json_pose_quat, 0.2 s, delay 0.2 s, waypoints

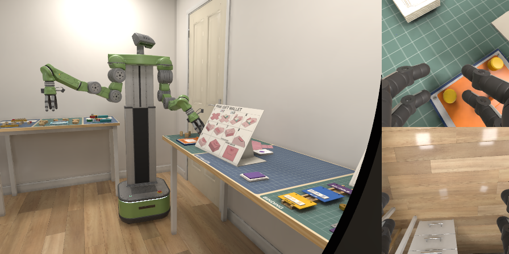R 270 -639 212, 0 0 -100, 100 6 0, 126, tips 18 -74 147, 18 74 147, -18 74 147, -18 -74 147. L 582 353 61, 28 50 -82, 87 -49 0, 36, tips 18 26 147, 18 -26 147, -18 -26 147, -18 30 149. Base. Camera 2101 -256 376, -93 32 -17, 32 95 1
{"right": {"position": [0.270, -0.639, 0.212], "rotation": [0.000, 0.684, 0.729, 0.000], "gripper": 0.126, "thumb": [0.018, -0.074, 0.147], "index": [0.018, 0.074, 0.147], "middle": [-0.018, 0.074, 0.147], "ring": [-0.018, -0.074, 0.147]}, "left": {"position": [0.582, 0.353, 0.061], "rotation": [0.151, -0.823, -0.483, -0.258], "gripper": 0.036, "thumb": [0.018, 0.026, 0.147], "index": [0.018, -0.026, 0.147], "middle": [-0.018, -0.026, 0.147], "ring": [-0.018, 0.030, 0.149]}, "base": [0.000, 0.000, 0.000]}

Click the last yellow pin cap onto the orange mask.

{"right": {"position": [0.270, -0.640, 0.212], "rotation": [0.001, 0.683, 0.731, -0.001]}, "left": {"position": [0.588, 0.350, 0.041], "middle": [-0.018, -0.027, 0.147], "ring": [-0.018, 0.026, 0.146]}}
